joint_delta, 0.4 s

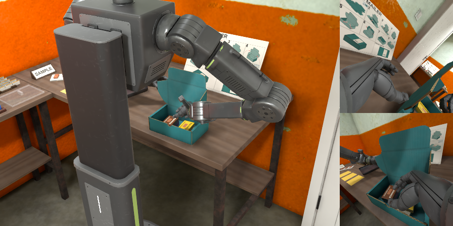R joints 27 53 -94 120 138 25 -38, 283 -22 121, -12 77 -63, 98 17 2, 24, tips 13 22 104, 17 58 105, 3 59 105, -10 59 102, -23 64 92. L joints 40 41 -84 55 1 60 128, 460 150 123, -37 -91 -17, -93 38 0, 56, tips 12 -5 105, 17 -73 106, 3 -73 105, -11 -74 103, -23 -74 92. Torso joints 841. Base. Camera -758 -733 879, 70 50 -51, 56 -82 -3

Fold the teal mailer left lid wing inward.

R537392427466597630394496t500500501i501498500m500496499r500498500l500494500 L500500500500500500500501t500500500i500500500m500500500r500500500l500498500 B500500500
